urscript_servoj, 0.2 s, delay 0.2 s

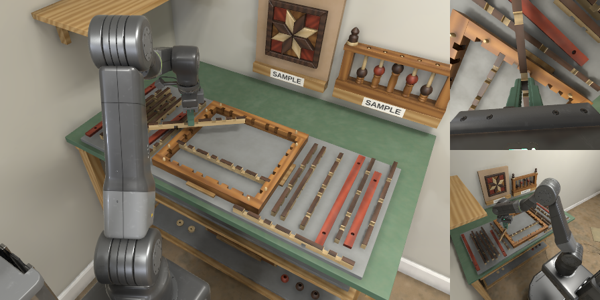R joints -29 39 77 1 64 -101, 557 203 913, -1 2 -100, 78 63 0, 11. Torso joints 395. Base. Camera -165 -384 1661, 61 39 -69, 53 -85 -1
servoj([-0.4999, 0.6771, 1.3455, 0.0256, 1.1179, -1.7613])
rq_move(230)
set_torso([0.395])
set_base([0.000, 0.000, 0.0000])

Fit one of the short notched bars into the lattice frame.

servoj([-0.3570, 0.6186, 1.4614, 0.0069, 1.0814, -2.5986])
rq_move(255)
set_base([0.000, 0.000, 0.0001])
